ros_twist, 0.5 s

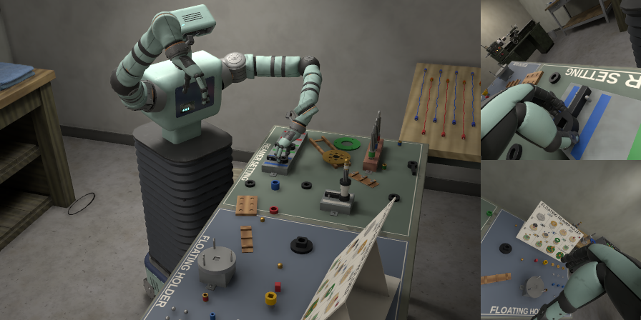R 579 -330 1366, 0 0 -100, 100 0 0, 81, tips 13 -10 103, 18 89 104, 3 90 105. L 459 132 938, -10 -2 -99, -13 99 -1, 28, tips 13 -19 104, 20 -58 105, 5 -60 105. Base. Camera 1756 -1147 1952, -67 56 -49, 65 76 -3

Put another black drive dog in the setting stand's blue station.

right_twist: {linear: {x: 0.000, y: 0.000, z: 0.000}, angular: {x: 0.00, y: 0.00, z: 0.00}}
right_gripper: {position: 0.081}
right_thumb: {thumb_x: 0.000, thumb_y: 0.000, thumb_z: 0.000}
right_index: {index_x: 0.000, index_y: 0.000, index_z: 0.000}
right_middle: {middle_x: 0.000, middle_y: 0.000, middle_z: 0.000}
left_twist: {linear: {x: 0.001, y: -0.001, z: -0.001}, angular: {x: 0.00, y: 0.00, z: 0.00}}
left_gripper: {position: 0.049}
left_thumb: {thumb_x: 0.000, thumb_y: 0.046, thumb_z: 0.005}
left_index: {index_x: 0.000, index_y: -0.035, index_z: 0.002}
left_middle: {middle_x: -0.002, middle_y: -0.037, middle_z: 0.004}
cmd_vel: {linear: {x: 0.000, y: 0.000}, angular: {z: 0.000}}
